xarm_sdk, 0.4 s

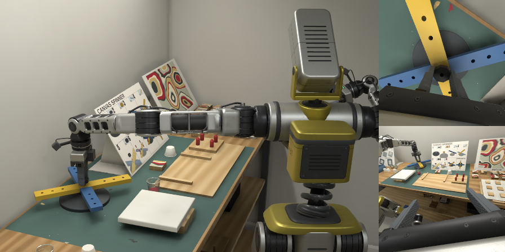R 465 -140 275, 0 94 -34, 99 4 11, 110. L 149 761 83, 0 0 -100, 99 -10 0, 34. Base. Camera -1421 424 877, 94 -2 -35, -2 -100 1
right.set_servo_cartesian([465.2, -139.5, 275.5, 162.5, -68.8, 108.7])
right.set_gripper_position(850)
left.set_servo_cartesian([148.6, 760.7, 82.8, 180.0, 0.0, 84.0])
left.set_gripper_position(264)
base.move(0.0, 0.0, 0.0)

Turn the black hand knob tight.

right.set_servo_cartesian([465.2, -139.5, 275.4, 162.5, -68.8, 108.7])
left.set_servo_cartesian([147.7, 760.3, 82.7, 179.9, 0.0, 32.1])
left.set_gripper_position(3)
base.move(0.0, -0.1, 0.0)
